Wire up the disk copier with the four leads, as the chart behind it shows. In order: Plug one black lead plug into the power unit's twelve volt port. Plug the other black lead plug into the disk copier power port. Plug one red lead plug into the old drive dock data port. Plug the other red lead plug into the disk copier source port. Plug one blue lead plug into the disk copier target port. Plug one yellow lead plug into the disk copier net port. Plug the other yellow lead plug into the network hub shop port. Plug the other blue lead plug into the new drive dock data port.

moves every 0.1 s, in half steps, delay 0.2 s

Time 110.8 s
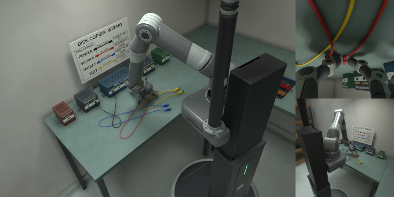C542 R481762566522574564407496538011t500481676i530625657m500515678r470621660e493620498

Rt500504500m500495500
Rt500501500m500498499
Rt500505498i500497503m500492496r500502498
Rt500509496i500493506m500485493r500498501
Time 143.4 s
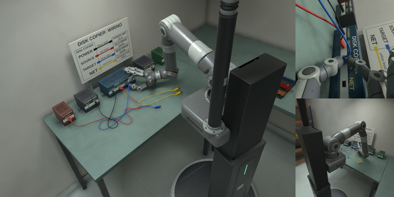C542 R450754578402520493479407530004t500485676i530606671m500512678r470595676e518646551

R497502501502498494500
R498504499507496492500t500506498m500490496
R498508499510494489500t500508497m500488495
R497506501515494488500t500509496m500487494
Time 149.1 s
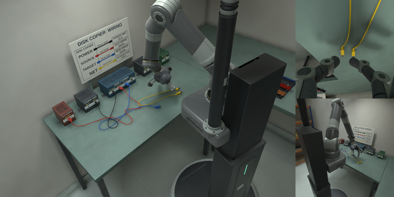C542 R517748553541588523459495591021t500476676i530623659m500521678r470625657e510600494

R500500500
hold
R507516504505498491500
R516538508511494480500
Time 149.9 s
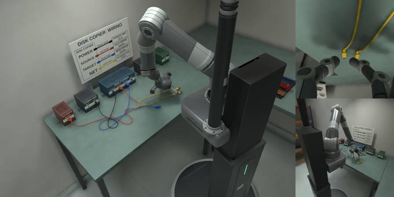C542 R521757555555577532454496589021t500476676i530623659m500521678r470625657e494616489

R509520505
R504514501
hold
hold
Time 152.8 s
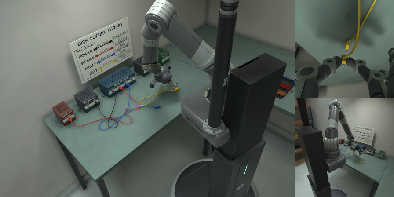C542 R514741560534586538445485582007t500481675i530604673m500512678r470595676e514596487

R432478532504470550500t500509497i500495503m500486494
R437486529506470551500t500510496i500493503m500484493
R440492526504470550500t500512495i500495502m500482492
R444498528502470549500i500497501
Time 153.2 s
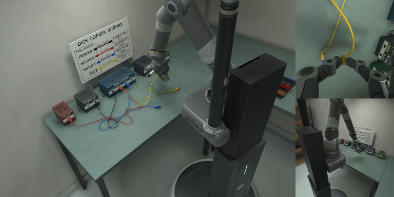C542 R498735568492590542438462568007t500482675i530601674m500512678r470594676e527589492

R446500528503470547500i500498501
R449504525503468547500
R450510523501468547500
R452514524501468547500
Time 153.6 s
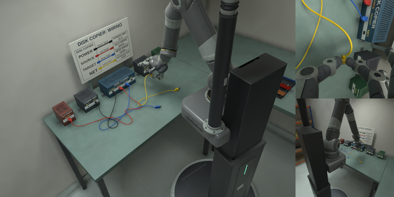C542 R485734574453579538441439553006t500482675i530596676m500512678r470594676e530592507

R452520524500466549500
R455528521500464549500
R460536518501466547500
R470548515500468544500
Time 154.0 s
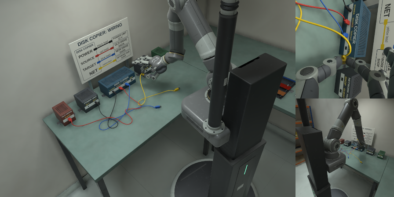C542 R473736578421557523454420539006t500482675i530595676m500512678r470594676e529607531

R480558510499472542500e550632627
R488560511500476538500e564630610
R490554516502482530500e546614577
R487544513504486518500
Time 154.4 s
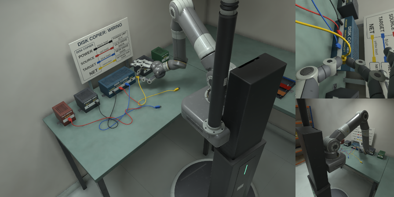C542 R466745581405530504473409530006t500482675i530595676m500512678r470594676e537632556

R486526510t500510496i500499500m500484493
R491510508t500509497m500486494
R497504503499500502500t500508498m500488495
Rt500504499m500493497
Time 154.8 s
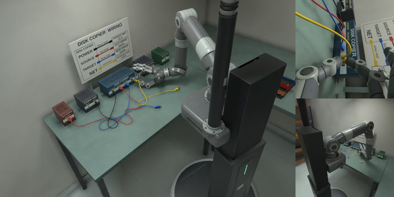C542 R464752584402519496481405526006t500482675i530594676m500512678r470594676e539644561

hold
Rt500505498i500501500
R499500502r500501500
R496502505499500497500i500501500
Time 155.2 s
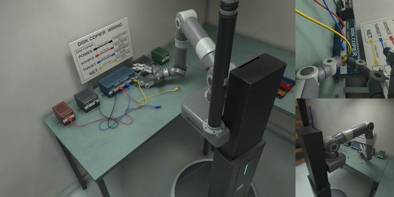C542 R463753584402518496482405526007t500482676i530594676m500512678r470594676e539645562

R493502508r500501499
R490502509i500501499r500501499
R491502508498500499500
R494502506
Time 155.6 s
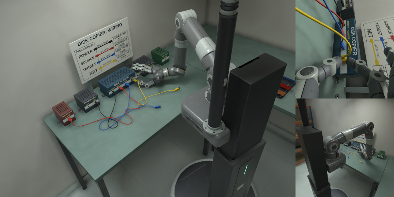C542 R462753585402519495481406527007t500482676i530595676m500513678r470595676e539645562

R494502504
R497502503498500499500
R497500503
R499500504498502499500
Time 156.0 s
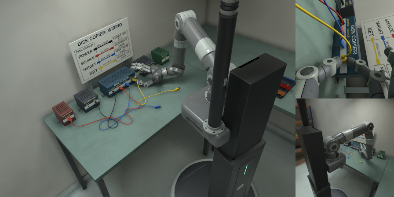C542 R461753587402519495480406528007t500482676i530596675m500513678r470596675e538646562

R497500501500500500500i500501500r500501500
R499500502503498497500
R499502502508498494500
R500504500511496491500
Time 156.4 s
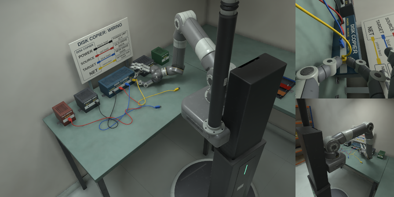C542 R460753587402520495480406528007t500482676i530597675m500513678r470597675e537646561

R498506499516492489500
R497506501520492490500
R497508501520494492500m500492497
R497508503513496492500t500506498i500499500m500490496r500499500
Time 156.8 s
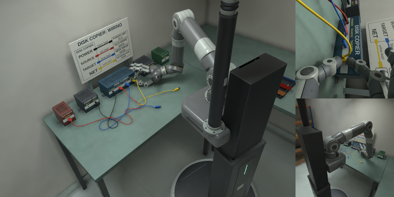C542 R460754587404527493472405517007t500482675i530597675m500513678r470597675e533643559

R496508505505498491500t500507497m500488495
R494508504500498494500t500508497i500498501m500486495r500498501
R492506504499500496500t500509496m500485494
R492506506501500498500t500511496m500484494
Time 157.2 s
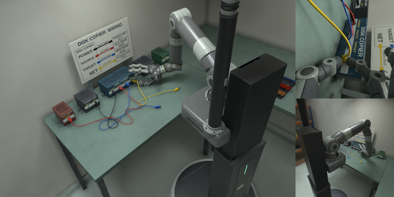C542 R460755587406534493466406509007t500482675i530596675m500512677r470596675e530640556

R490506505
hold
R492506506500500500500
hold
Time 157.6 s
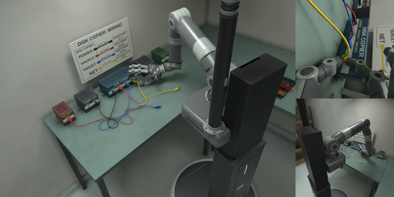C542 R460755587407535492464407508006t500482676i530595676m500512677r470595676e530640556

hold
R487506506503500499500t500512495m500483494
R485506506t500513495m500482493
R485506508m500481492
R482506509
R482506511498502499500
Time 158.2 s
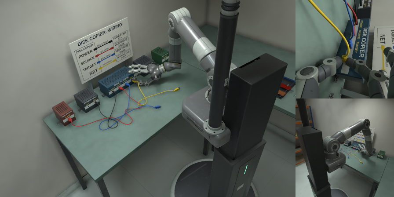C542 R460756587407536492464407507006t500482676i530595676m500511676r470595676e529640556

R482506511
R481506513498502499500
R481506513
R478506514
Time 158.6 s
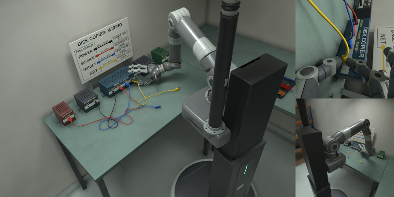C542 R459756588407536492463407507006t500481676i530595676m500511676r470595676e529640555

hold
hold
R487506506
R487506508
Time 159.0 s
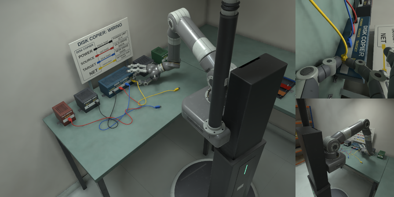C542 R458756589407536492463407507006t500481676i530595676m500510676r470595676e529640555

hold
hold
R487506508
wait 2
R492502504t500507497m500491497
R500498500t500499500m500499500
R500498500t500499500m500501500
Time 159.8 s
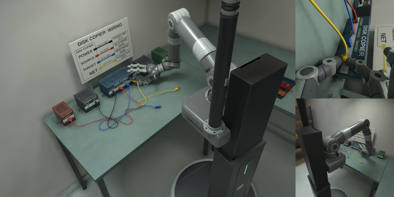C542 R458755589407536492463407508007t500480676i530595676m500510676r470595676e529640555

R501498498503500499500t500498500m500503500
R501500492518494496500t500498499m500504500e480490485
R503502486534490494500e470484477
R504502482538490494500
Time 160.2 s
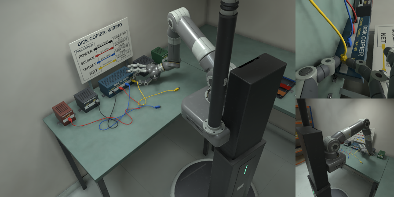C542 R458755588408538493462408502013t500477676i530595676m500513676r470595676e527639554

R506504483541490493500i500502499m500502500r500502499
R506504483541490493500t500501500i500515492m500503501r500515492
R504502482538490494500i500519489m500504501r500517491
R504502489523494495500i500519488m500504502r500516490
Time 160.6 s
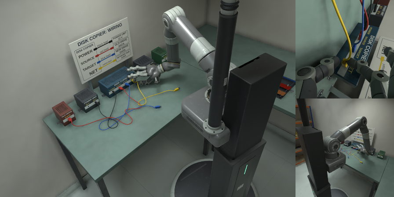C542 R460756585410544498459414471016t500476676i530599674m500516676r470599674e521634548

R501502496507500498500t500504500i500518487m500499501r500518487
Rt500505500m500498501
R499500502500500500500m500496500
Rt500505500m500496500
